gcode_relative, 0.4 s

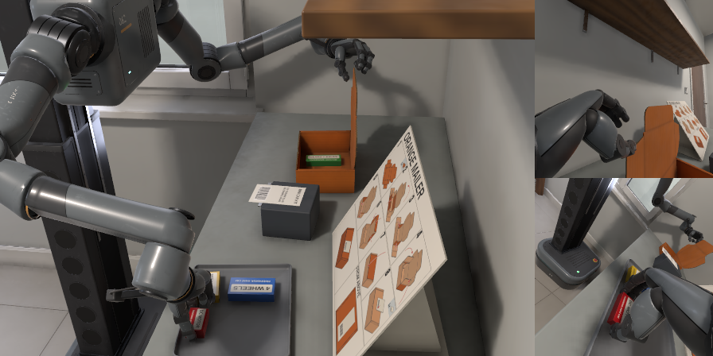R 361 -481 22, 12 1 -99, -8 100 0, 53, tips 16 13 124, 27 82 125, 6 82 125, -13 40 60. L 597 277 216, 16 -85 -50, -77 21 -60, 34, tips 17 -22 123, 26 -72 125, 6 -72 125, -13 -40 67. Base. Camera 674 -1239 778, -18 84 -50, 98 18 -5

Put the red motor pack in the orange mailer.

T1 G91 G1 X0.3 Y0.0 Z48.5 A0.0 B0.0 C0.0 S37.8
T1 M100 (ring) -0.1 1.0 -2.0
T2 G91 G1 X0.0 Y0.0 Z0.0 A0.0 B0.0 C0.0 S33.9
